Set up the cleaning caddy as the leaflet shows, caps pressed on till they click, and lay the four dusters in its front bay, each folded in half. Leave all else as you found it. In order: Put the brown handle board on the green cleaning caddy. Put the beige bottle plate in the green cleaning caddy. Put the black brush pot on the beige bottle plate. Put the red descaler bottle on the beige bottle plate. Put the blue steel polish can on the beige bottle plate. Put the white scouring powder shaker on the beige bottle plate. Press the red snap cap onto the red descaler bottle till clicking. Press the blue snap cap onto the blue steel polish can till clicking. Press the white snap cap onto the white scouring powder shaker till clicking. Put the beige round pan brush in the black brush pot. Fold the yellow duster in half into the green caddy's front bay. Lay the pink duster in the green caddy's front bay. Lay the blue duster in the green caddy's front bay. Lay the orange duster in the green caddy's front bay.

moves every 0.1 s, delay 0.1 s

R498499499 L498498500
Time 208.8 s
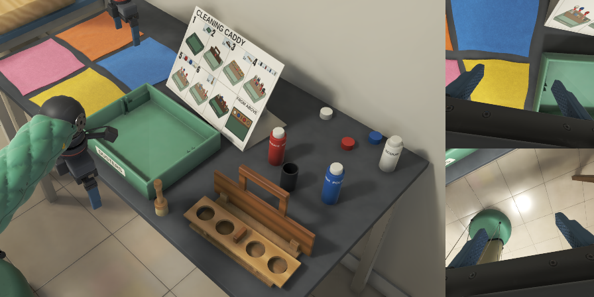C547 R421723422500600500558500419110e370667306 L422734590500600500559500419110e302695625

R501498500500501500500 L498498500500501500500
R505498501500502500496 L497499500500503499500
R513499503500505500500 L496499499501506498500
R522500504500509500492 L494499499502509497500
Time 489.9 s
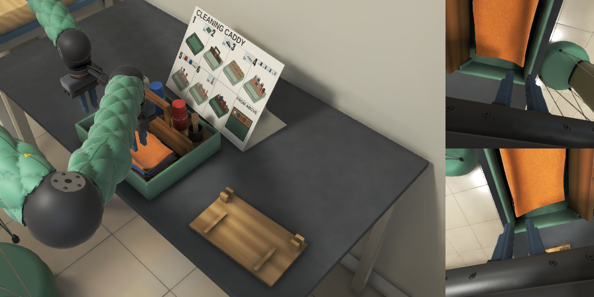C547 R442748479500600500571500571021e435656358 L402748518500600500429500429020e325675617

hold
hold
R494503503500499499480 L502502496500500500480
R490508506 L505507491
R487515509 L508515488500500499500
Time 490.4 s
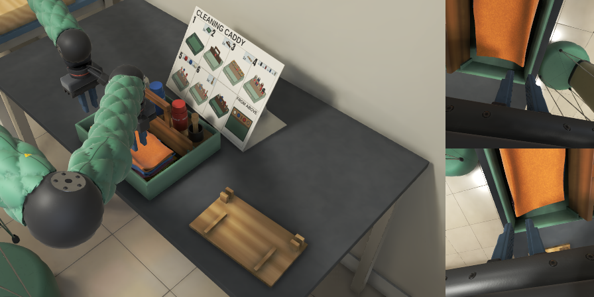C547 R441749480500600500570500571021e436658360 L403749517500600500429500429010e327676615

R487519510 L509520488
R487522510e510513517 L508523489
R489523508e509511515 L506523490
R493519505 L503520495
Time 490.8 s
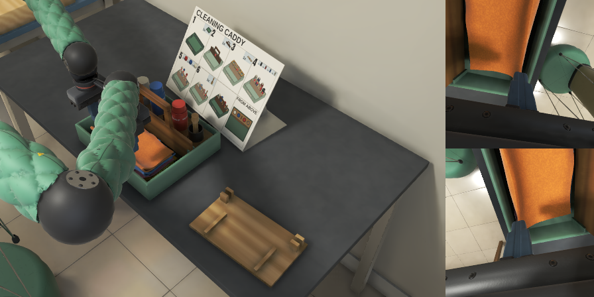C547 R437756483500600500570500571000e439661364 L406756513500600500429500429000e330680611

R494517502 L501516496
R496512500 L499512498
R497509499 L498509498
R497507498 L497507499
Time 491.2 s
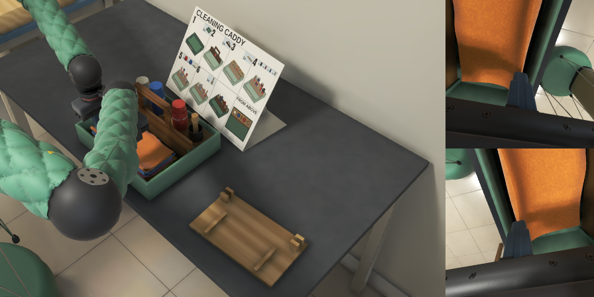C547 R435764485501600500570500571000e440664367 L408764511500600500429500429000e330685608

R496506497 L496506498
R496506497 L496506497
R497505498 L496506497
R497506499 L497506498
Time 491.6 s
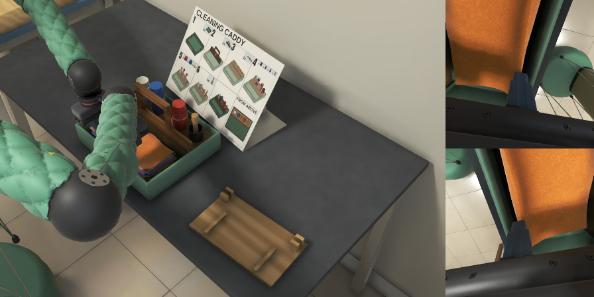C547 R434768483501600500570500571000e440665367 L407768510500600500429500429000e330687608

R498505499 L498505499
R498503499 L498503499
hold
hold
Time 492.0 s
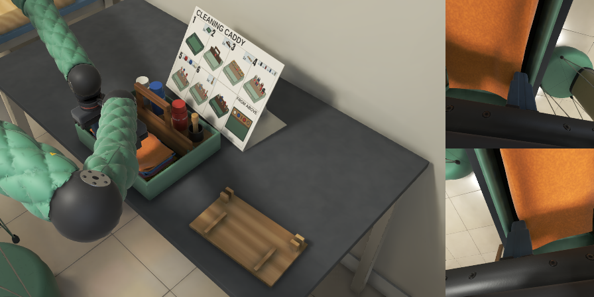C547 R434770483501600500570500571000e440666367 L406770510500600500429500429000e330689607

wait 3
L500498500
hold
L499498500
hold
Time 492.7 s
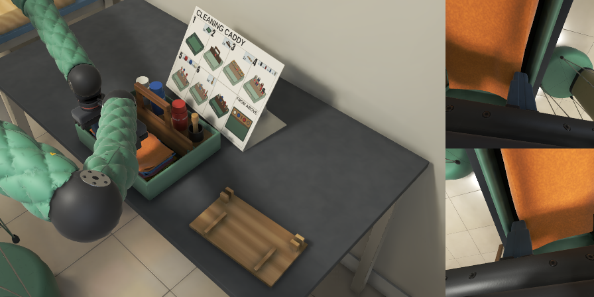C547 R434770483501600500570500571000e440666367 L406770510500600500429500429000e330689607

hold
R499495500 L499495500
R499491500 L499491500e504495498
R499485500 L499485500e505491499
R499479500500500500510 L498480500500500500510
R499472499 L497473501
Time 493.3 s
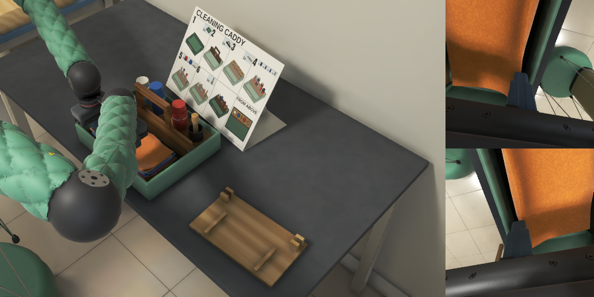C547 R434767483501600500570500571000e440665366 L407767510500600500430500429000e331686608

R499467498500500500540 L496467502500500500540
R500465496 L494465501
R500464496500500500530 L494464501500500500532
R500470495 L494469501
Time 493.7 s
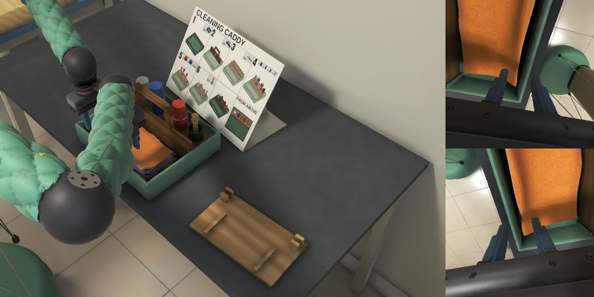C547 R434753482501600500570500571050e437659361 L405753510500600500430500429050e330678611

R499476496500500500511 L494476501500500500511
R499483497 L496483501e502492500
R500488499 L498489501e503492499
R499494500 L499494500e504496497
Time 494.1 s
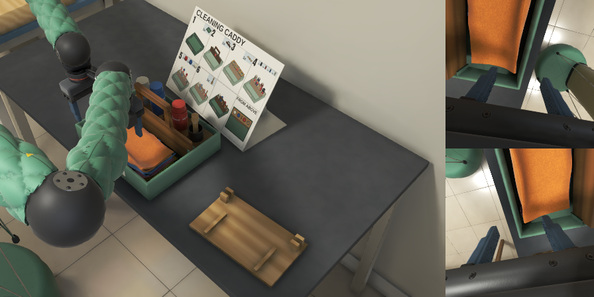C547 R434745481501600500570500571070e436656359 L404744511500600500430500429070e330674612

Le503503496
hold
hold
R495497502 L494497502
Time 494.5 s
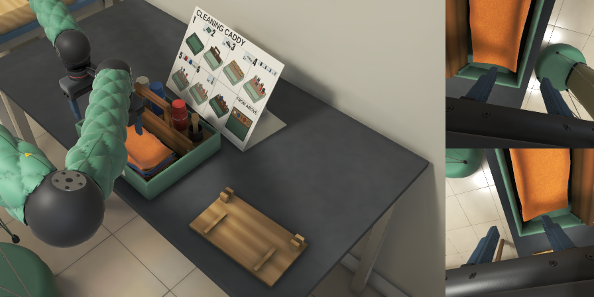C547 R435744481501600500570500571070e436656359 L404744511500600500430500429070e330674612

R490495505500500500504 L488495506500500500504
R483492511 L480492514
R476489515500500500508 L472490520500500500508
R469486520 L463487526e473492525
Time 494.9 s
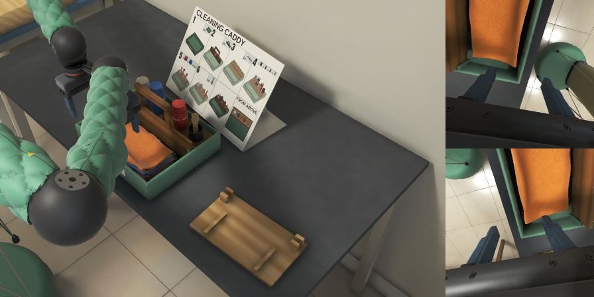C547 R430742484500600500570500571078e438658362 L399742515500600500430500429078e324673618

R465485522500500500504 L459485528500500500504e469490527
R465484523e516511529 L458484529e465490528
R465484522500500500504 L458484529500500500504e463489528
R465485522 L458484529
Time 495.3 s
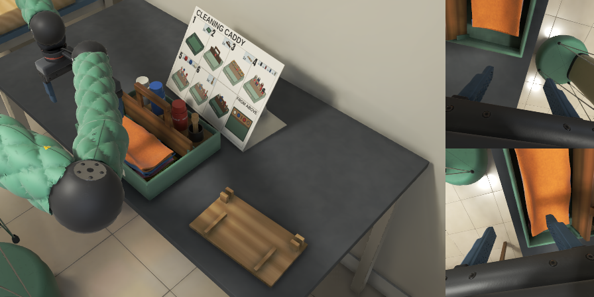C547 R418737492500600500570500571082e442662370 L384737525501600500430500429082e313669628

R464485522500500500504 L458485529500500501504
R464484523 L457485529
R463484523500500500504 L456485530500500501504
R464485523e515512545 L457485529
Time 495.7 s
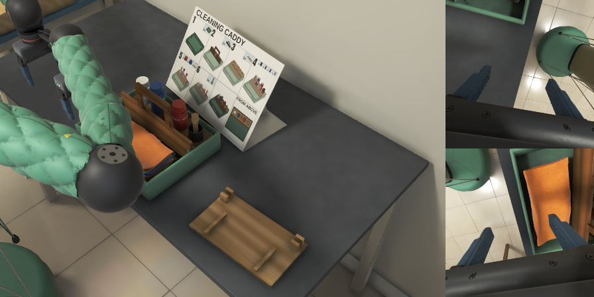C547 R403731502501600500571499571094e450669388 L365730539501600500430500429094e290663642

R464485523500500500504 L457484529500500500504
R464484523 L457484530
R464485522499500501504 L457484530500500501504e445487516
R465485523 L457485529e443486514
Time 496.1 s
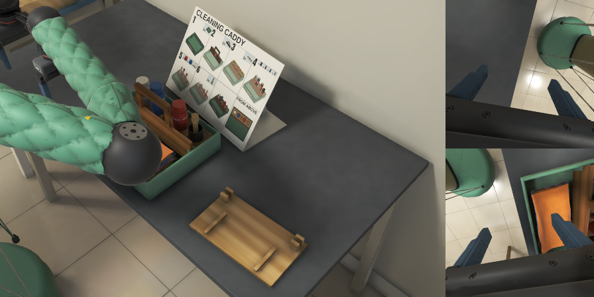C547 R388725512501600500571499571102e455673409 L348725551501600500430500429102e267659650

R466485524500500500504 L458485529501500500504e440486512
R464485524 L457485529e437488509
R463484523500500500503 L457484529500500501503e435489506
R466485520 L461485526e439491503
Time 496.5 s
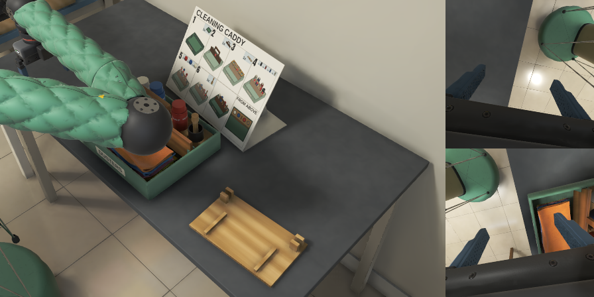C547 R375719521501600500571500571109e458677433 L331719563501600500429501429109e242653654

R471487517 L467487523e446493500
R479491511 L476492515e461496499
R487494506 L485494510e474496499
R495497502 L494497503e491498499
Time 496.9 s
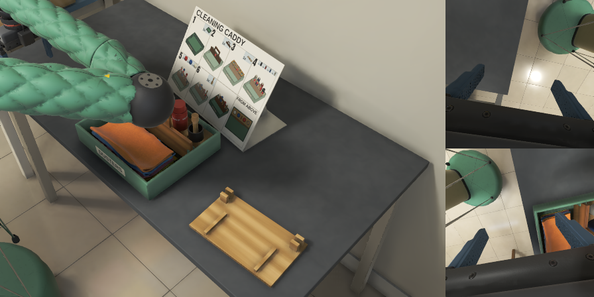C547 R365715528501600499571500571109e457678446 L320715571500600499430500429109e226651654

Le497502500
hold
hold
hold
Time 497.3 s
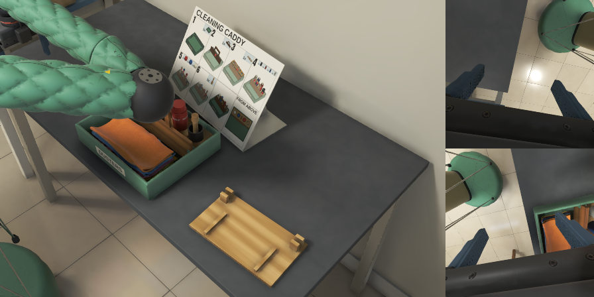C547 R364714529500600499571500571109e457678448 L318714573500600500430500429109e223650654

L499498499
R499499498
R500499497 L500498498
hold
